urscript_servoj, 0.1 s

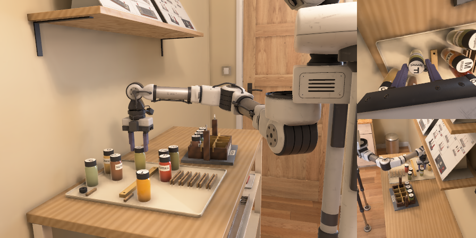R joints 60 98 -86 81 -82 95 -71, 791 -193 92, -1 0 -100, -100 -5 1, 45. Torso joints 624. Base. Camera 249 817 422, 34 -92 -19, -94 -34 -4
servoj([1.0541, 1.7143, -1.5020, 1.4178, -1.4351, 1.6642, -1.2441])
rq_move(150)
set_torso([0.624])
set_base([0.000, 0.000, 0.0000])

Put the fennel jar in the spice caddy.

rq_move(191)
set_base([0.000, 0.000, 0.0002])
